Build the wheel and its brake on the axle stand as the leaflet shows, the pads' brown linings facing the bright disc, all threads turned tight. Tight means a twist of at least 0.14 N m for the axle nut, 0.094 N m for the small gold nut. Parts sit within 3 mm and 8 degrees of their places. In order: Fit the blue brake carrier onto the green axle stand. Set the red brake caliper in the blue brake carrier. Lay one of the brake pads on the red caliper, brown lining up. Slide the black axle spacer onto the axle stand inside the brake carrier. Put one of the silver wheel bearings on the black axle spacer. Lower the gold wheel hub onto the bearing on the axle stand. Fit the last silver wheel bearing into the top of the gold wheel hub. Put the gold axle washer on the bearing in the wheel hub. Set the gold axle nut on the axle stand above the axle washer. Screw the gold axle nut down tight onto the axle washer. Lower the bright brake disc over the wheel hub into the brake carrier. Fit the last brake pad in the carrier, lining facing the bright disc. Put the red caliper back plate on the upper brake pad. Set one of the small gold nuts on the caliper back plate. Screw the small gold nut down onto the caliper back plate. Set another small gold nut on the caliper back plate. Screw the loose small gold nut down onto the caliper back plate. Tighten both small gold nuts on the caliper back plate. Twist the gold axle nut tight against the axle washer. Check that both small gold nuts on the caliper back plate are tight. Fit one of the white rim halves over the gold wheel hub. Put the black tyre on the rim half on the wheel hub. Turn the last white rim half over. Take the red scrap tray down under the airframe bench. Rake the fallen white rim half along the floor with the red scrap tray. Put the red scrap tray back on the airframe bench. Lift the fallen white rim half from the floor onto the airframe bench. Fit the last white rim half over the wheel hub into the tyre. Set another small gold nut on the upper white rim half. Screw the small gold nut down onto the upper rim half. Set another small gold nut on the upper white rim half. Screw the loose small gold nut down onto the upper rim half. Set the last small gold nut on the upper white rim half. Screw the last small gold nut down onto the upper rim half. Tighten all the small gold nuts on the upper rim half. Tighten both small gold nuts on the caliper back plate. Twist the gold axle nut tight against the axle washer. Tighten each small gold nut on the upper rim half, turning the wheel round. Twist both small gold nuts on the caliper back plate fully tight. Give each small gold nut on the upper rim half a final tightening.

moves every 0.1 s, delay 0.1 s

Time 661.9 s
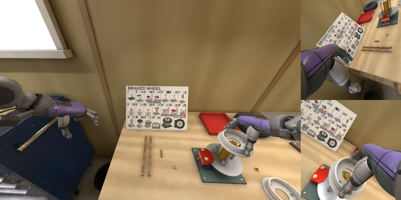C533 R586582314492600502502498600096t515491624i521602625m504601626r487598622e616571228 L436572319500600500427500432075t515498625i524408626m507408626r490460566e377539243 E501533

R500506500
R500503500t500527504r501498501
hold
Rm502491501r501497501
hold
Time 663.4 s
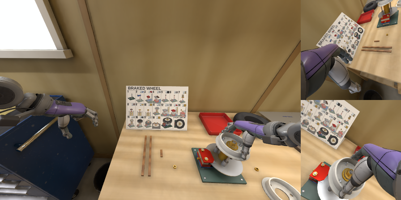C533 R586589314494600502501498600096t515490624i521602625m504601626r488598622e615573226 L436572319500600500427500432075t515498625i524408626m507408626r490460566e377539243 E501533

R501523500
R500523500
R500522499
R500516500
R500509500
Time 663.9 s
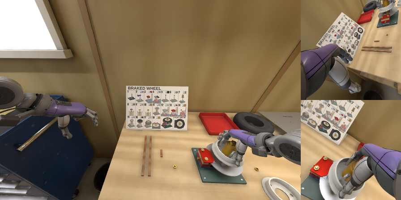C533 R586600314494600502501498600096t515490624i521602625m505601626r488598622e612578222 L436572319500600500427500432075t515498625i524408626m507408626r490460566e377539243 E501533

hold
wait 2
R500502500t500514503i499495501m500496500r500499500
Rt500501500i500501500m500500501r500500501
Rt500499500m500501500r500501500
Rt500499500i500502499m500502500r500502500
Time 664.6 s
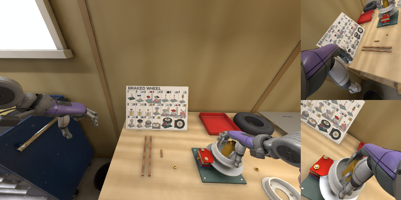C533 R586602314494600503501497600096t515489623i521603625m504602626r488598623e611579221 L436572319500600500427500432075t515498625i524408626m507408626r490460566e377539243 E501533

Rt500499499i500502499m500502499r500503500
Rt500499499i500503499m500503499r500503500
Rt500497499i500506498m500504499r500503500
Rt500497499i500506497r500502500
Rt500498498i500502498
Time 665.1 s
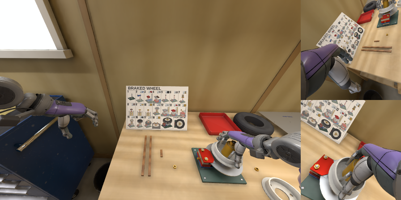C533 R586602314494600502501498600096t515485622i521607624m504606625r488602623e611579221 L436572319500600500427500432075t515498625i524408626m507408626r490460566e377539243 E501533

Rt500500499m500501499r500506498
Rt500501500m500501499
Ri500504498
Rt500499500i500505498
Rt500499499i500506497
Rt500499500i500504498
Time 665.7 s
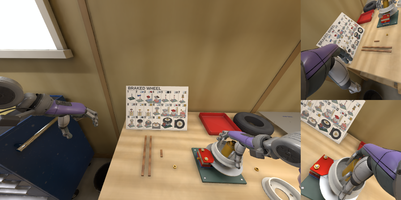C533 R586602314494600502501498600096t514484621i521606624m504608624r488609621e611579221 L436572319500600500427500432075t515498625i524408626m507408626r490460566e377539243 E501533

Ri500502499
Ri500501499
hold
Ri501504498
Rt500501500
Ri501506497
Ri500506496
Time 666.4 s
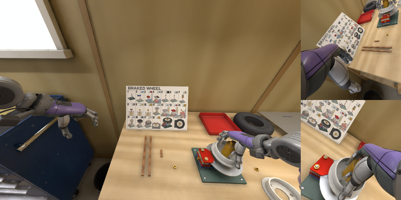C533 R586602314494600502501498600096t515483621i521605624m504608624r488609621e611579221 L436572319500600500427500432075t515498625i524408626m507408626r490460566e377539243 E501533

Ri500505497
Rt501500500i500501499
Rm500501500r500501499
Ri500499501
Rt501500500
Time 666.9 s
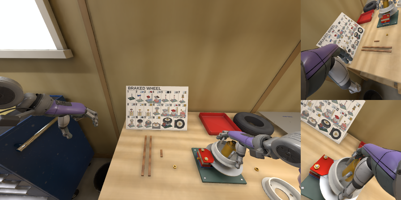C533 R586602314494600502501498600096t515485621i521610622m504608624r488609621e611579221 L436572319500600500427500432075t515498625i524408626m507408626r490460566e377539243 E501533

Rt499500500
hold
R500494500t499500500
R500484500
R500475500
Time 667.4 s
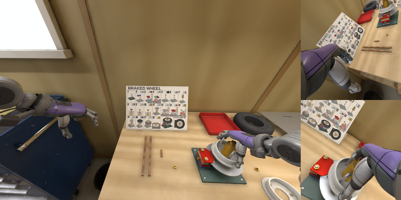C533 R586600314494600503501498600096t515485621i521609623m504609624r488609620e611579221 L436572319500600500427500432075t515498625i524408626m507408626r490460566e377539243 E501533

R500471500
R500474500
hold
R500497500
hold
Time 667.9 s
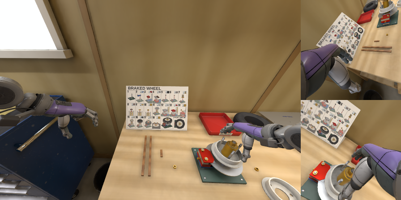C533 R586590314494600502501498600096t515485621i521609623m504609624r488610620e614574225 L436572319500600500427500432075t515498625i524408626m507408626r490460566e377539243 E501533

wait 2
Rt500501501i501499501r500492502
Rt500502501i502498501m501499500r500460497
Rt501503502i502497502m502498501r502435472
Rm502498501r502446451
Rt500502501r503475452
Rr501496474
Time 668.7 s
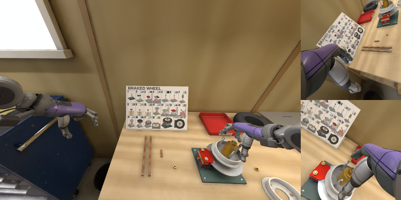C533 R586590314494600502501498600096t515487623i523606624m506607625r489544592e614574225 L436572319500600500427500432075t515498625i524408626m507408626r490460566e377539243 E501533

hold
hold
R500487500
R500475500
R500469500
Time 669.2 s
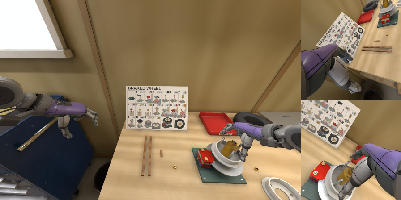C533 R586588314494600502501498600096t515488623i523604625m507607625r490540567e615573226 L436572319500600500427500432075t515498625i524408626m507408626r490460566e377539243 E501533

R500473500
R500483500
R500493500
hold
hold
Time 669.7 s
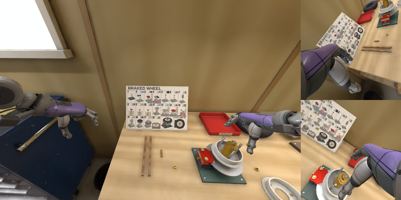C533 R586577314494600502501498600096t515488623i523604625m507607625r490540566e618567230 L436572319500600500427500432075t515498625i524408626m507408626r490460566e377539243 E501533

B500499500
B500497500
B499494500
B499491500
B499488500
B499485500
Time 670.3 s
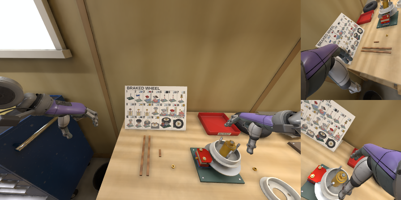C533 R586577314494600502501498600096t515488623i523604625m507607625r490540566e618567230 L436572319500600500427500432075t515498625i524408626m507408626r490460566e376539243 E501533

B498482499
B498479499
B497476499
B497474500
B497472500
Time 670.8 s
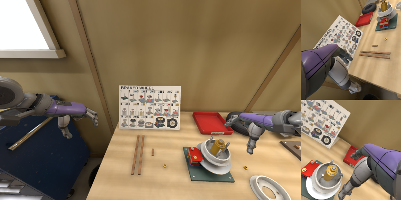C533 R586577314494600502501498600096t515488623i523604625m507607625r490540566e617567230 L436572319500600500427500432075t515498625i524408626m507408626r490460566e375539243 E501533

B497470500
B497468499
B497466499
B497464499
B496462499
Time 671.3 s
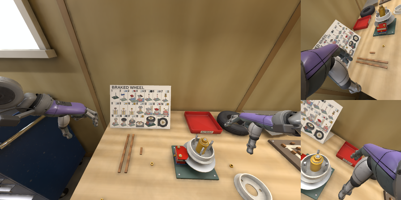C533 R586577314494600502501498600096t515488623i523604625m507607625r490540566e616567230 L436572319500600500427500432075t515498625i524408626m507408626r490460566e375539243 E501533

B496462499
B496460500
B496460500
B496458499
B496458499
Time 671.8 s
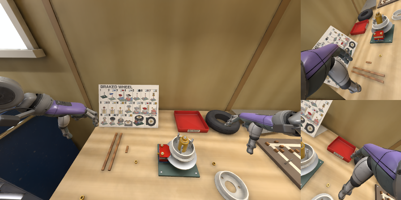C533 R586577314494600502501498600096t515488623i523604625m507607625r490540566e616567230 L436572319500600500427500432075t515498625i524408626m507408626r490460566e375539243 E501533

B496459499
B496459499
B496460499
B496460500
B496460500
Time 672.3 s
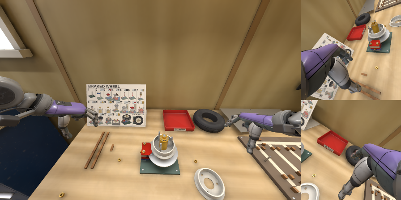C533 R586577314494600502501498600096t515488623i523604625m507607625r490540566e616567230 L436572319500600500427500432075t515498625i524408626m507408626r490460566e375539243 E501533

B496461499
B496463499
B496466499
B497467499
B497468499
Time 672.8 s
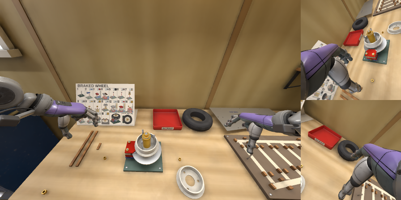C533 R586577314494600502501498600096t515488623i523604625m507607625r490540566e616567230 L436572319500600500427500432075t515498625i524408626m507408626r490460566e375539243 E501533

B497471500
B497473500
B498476500
B498479499
B498481499
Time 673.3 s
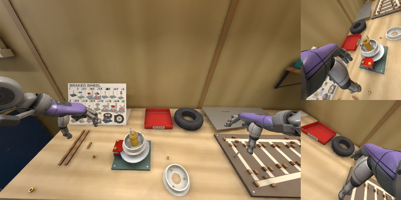C533 R586577314494600502501498600096t515488623i523604625m507607625r490540566e617567230 L436572319500600500427500432075t515498625i524408626m507408626r490460566e376539243 E501533

B498484500
B499487500
B499490500
B499493500
B500496500
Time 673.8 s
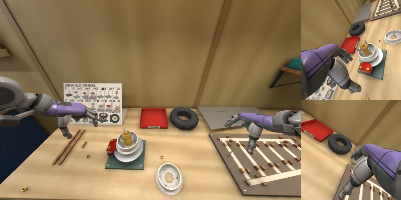C533 R586577314494600502501498600096t515488623i523604625m507607625r490540566e618567230 L436572319500600500427500432075t515498625i524408626m507408626r490460566e376539243 E501533

hold
hold
hold
hold
hold
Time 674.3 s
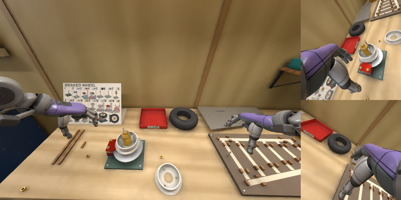C533 R586577314494600502501498600096t515488623i523604625m507607625r490540566e618567230 L436572319500600500427500432075t515498625i524408626m507408626r490460566e377539243 E501533

hold
hold
R496506512501499500500t500503501i501498501m500497500
R491512524502498499500t500509501i501492500m500492500
R488516532503498499500t500513501i500489500m500488500
R487517536503498499500t500511500i500490499m500488500
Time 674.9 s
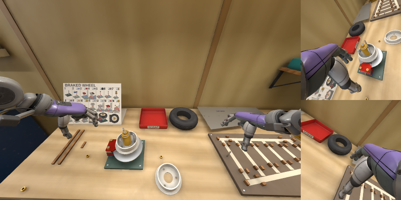C533 R585580318494600503500497600095t515492624i524600626m507603625r490540566e618567233 L436572319500600500427500432075t515498625i524408626m507408626r490460566e377539243 E501533

R487518536503498499500t500504500i500499500m500497500r500500499
R486518537503497499500t500513501i500494501m500493500r500500497
R486518537504497499500t500503500i500498500m500499500r500500499
R487518536504497499500t500509500i500494500m500496500r500500499
R487519536504498499500t500495499i500501500m500499500r500500502
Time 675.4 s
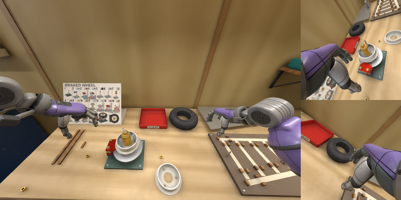C533 R578589337496600508495492600066t515508625i524589626m506591625r490540564e611573247 L436572319500600500427500432075t515498625i524408626m507408626r490460566e377539243 E501533

R486518537504498499500i500502500m500499500
R486518537503497499500m500501500r500500501
R487518536503497499500
R487519537504498499500
R486518536504498499500
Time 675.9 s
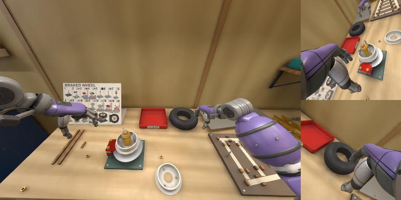C533 R572598356497599512490487599071t515504624i524590626m506590625r490540566e600578260 L436572319500600500427500432075t515498625i524408626m507408626r490460566e377539243 E501533

R487517534503498500500
R490514529503498500500
R494509517
hold
hold
